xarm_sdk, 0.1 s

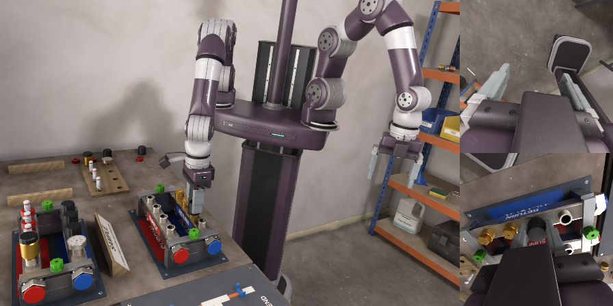R 454 -71 103, 0 0 -100, 70 71 0, 34. L 242 417 226, 0 0 -100, 0 -100 0, 94. Base. Camera 1235 276 600, -88 -29 -36, -35 93 10
right.set_servo_cartesian([454.1, -71.3, 103.2, 179.9, 0.0, 135.5])
right.set_gripper_position(307)
left.set_servo_cartesian([241.5, 417.4, 226.1, 179.8, 0.0, 0.0])
left.set_gripper_position(850)
base.move(0.0, 0.0, 0.0)

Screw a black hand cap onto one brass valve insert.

right.set_servo_cartesian([454.2, -71.5, 102.6, 179.9, 0.0, 106.5])
right.set_gripper_position(277)
left.set_servo_cartesian([241.9, 417.1, 226.2, 179.8, 0.0, 0.0])
